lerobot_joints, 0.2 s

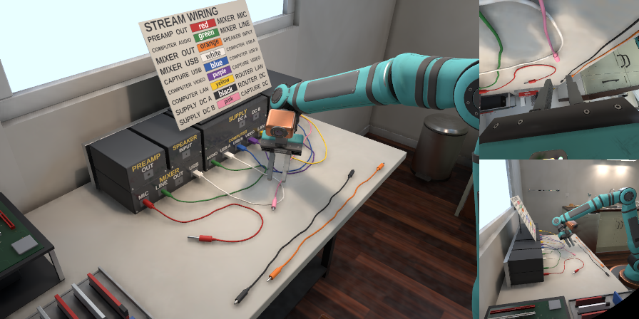R joints 13 16 102 35 99 -139, 675 -14 78, -37 67 -65, -87 -49 0, 27. Camera 201 656 677, 56 -62 -56, -74 -67 0
{"j1.pos": 13.2, "j2.pos": 15.8, "j3.pos": 101.7, "j4.pos": 34.8, "j5.pos": 99.0, "j6.pos": -138.9, "grip.pos": 24}

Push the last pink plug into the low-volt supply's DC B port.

{"j1.pos": 12.7, "j2.pos": 15.6, "j3.pos": 102.4, "j4.pos": 34.9, "j5.pos": 98.5, "j6.pos": -139.1, "grip.pos": 24}
